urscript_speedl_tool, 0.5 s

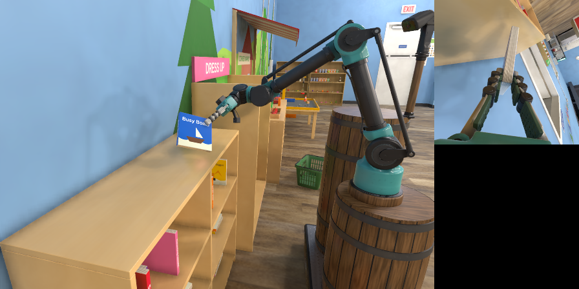R -39 241 1061, -59 36 -72, 46 -58 -67, 17. Camera 1276, 0 30 95, 100 0 0

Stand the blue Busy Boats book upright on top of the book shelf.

speedl(in_tool([-0.043, -0.023, -0.001, -0.11, 0.37, -0.58]), a=5)
rq_move(254)
